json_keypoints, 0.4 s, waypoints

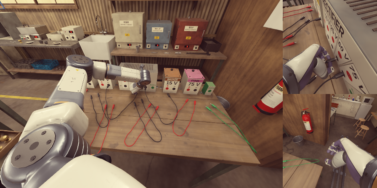R 524 -289 303, 42 28 -86, 55 -84 0, 22, tips 15 29 124, 21 65 126, 4 65 125, -12 66 122, -28 68 109. L 596 464 36, 56 5 -83, 50 -81 29, 1, tips 17 -35 105, 18 -57 108, 7 -45 63, -10 -43 56, -22 -42 51. Base. Head 39 41. Camera 115 52 547, 59 47 -66, 62 -78 0
{"right": {"points": [473.7, -322.8, 406.0, 513.0, -271.7, 302.7, 535.8, -306.5, 302.6], "thumb": [15.1, 28.7, 124.4], "index": [21.0, 65.2, 125.7], "middle": [4.1, 65.3, 125.0], "ring": [-12.4, 66.2, 121.8], "little": [-27.5, 67.8, 109.2]}, "left": {"points": [528.9, 458.0, 135.3, 601.5, 455.4, 39.2, 590.9, 472.5, 33.1], "thumb": [17.2, -34.9, 105.2], "index": [18.4, -57.2, 108.2], "middle": [6.5, -44.6, 63.0], "ring": [-10.5, -43.0, 55.7], "little": [-22.1, -42.1, 50.6]}, "base": [0.0, 0.0, 0.000], "head": [0.674, 0.719]}

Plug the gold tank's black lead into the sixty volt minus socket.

{"right": {"points": [474.6, -322.4, 405.8, 513.9, -271.5, 302.4, 536.6, -306.1, 302.2], "thumb": [15.0, 28.4, 124.4], "index": [21.0, 65.1, 126.0], "middle": [4.1, 64.8, 125.5], "ring": [-12.5, 66.4, 121.8], "little": [-27.4, 67.7, 109.2]}, "left": {"points": [531.5, 458.3, 135.0, 604.0, 456.3, 38.9, 593.9, 472.6, 33.0], "thumb": [19.0, -46.6, 99.6], "index": [21.3, -43.9, 99.7], "middle": [6.5, -44.7, 63.0], "ring": [-10.6, -42.6, 55.8], "little": [-21.3, -41.3, 51.3]}}
